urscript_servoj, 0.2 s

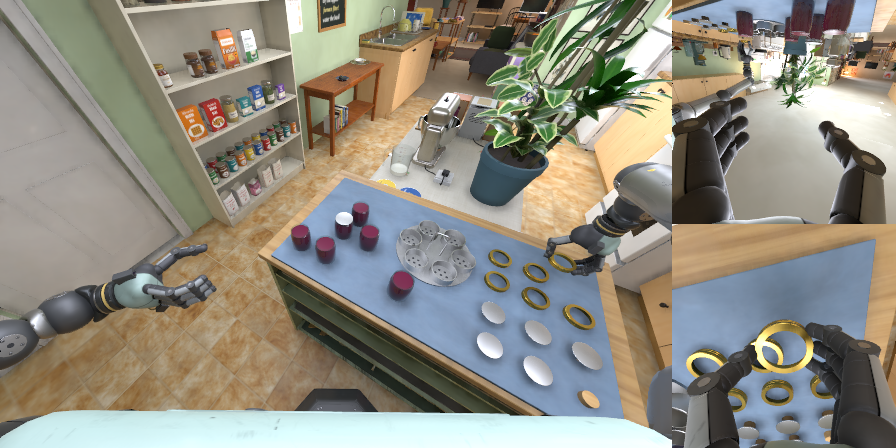R joints 94 52 -139 32 -64 39 -154, 521 -695 957, -1 -1 -100, -62 -79 1, 60, tips 0 -39 144, 23 32 146, 0 39 147, -23 31 146. L joints 103 111 -135 120 -2 53 -36, 394 305 1111, 44 -90 -1, 90 44 0, 83, tips 0 51 145, 23 -50 147, 0 -50 147, -23 -50 147. Torso joints 818. Base. Camera 137 7 1543, 67 0 -74, 1 -100 0
servoj([1.6392, 0.9079, -2.4194, 0.5514, -1.1204, 0.6737, -2.6897]) # right
rq_move(133) # right
set_thumb([0.000, -0.039, 0.144]) # right
set_index([0.023, 0.032, 0.146]) # right
set_middle([0.000, 0.039, 0.147]) # right
set_ring([-0.023, 0.031, 0.146]) # right
servoj([1.7897, 1.9353, -2.3622, 2.0867, -0.0345, 0.9226, -0.6275]) # left
rq_move(87) # left
set_thumb([0.000, 0.051, 0.145]) # left
set_index([0.023, -0.050, 0.147]) # left
set_middle([0.000, -0.050, 0.147]) # left
set_ring([-0.023, -0.050, 0.147]) # left
set_torso([0.818])
set_base([0.000, 0.000, 0.0000])

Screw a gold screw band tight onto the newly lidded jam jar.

servoj([1.6395, 0.9142, -2.4190, 0.5521, -1.1178, 0.6757, -2.6938]) # right
rq_move(163) # right
set_thumb([0.000, -0.012, 0.138]) # right
set_index([0.023, 0.018, 0.143]) # right
set_middle([0.000, 0.020, 0.144]) # right
set_ring([-0.023, 0.017, 0.143]) # right
servoj([1.7815, 1.9443, -2.3528, 2.1000, -0.0417, 0.9160, -0.6338]) # left
rq_move(85) # left
set_index([0.023, -0.051, 0.147]) # left
set_middle([0.000, -0.051, 0.147]) # left
set_ring([-0.023, -0.051, 0.147]) # left
set_base([0.006, 0.008, -0.0134])
